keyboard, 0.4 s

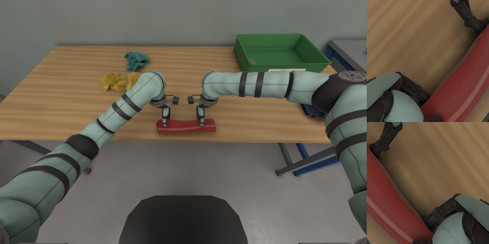R 74 502 324, 0 82 -57, -13 56 82, 15, tips 13 24 104, 17 50 106, 4 55 106. L -75 503 322, 0 82 -57, -13 -57 -81, 16, tips 13 -24 104, 17 -51 106, 3 -54 106. Base. Head 0 48. Camera 533, 0 84 55, 100 0 0

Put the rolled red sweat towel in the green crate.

R> a1 w7 i11 q1 l1 z29 thumb 0 -1 0 index 1 2 -1 middle 0 2 0 L> d1 w7 i11 z28 thumb 0 1 0 index 1 -3 0
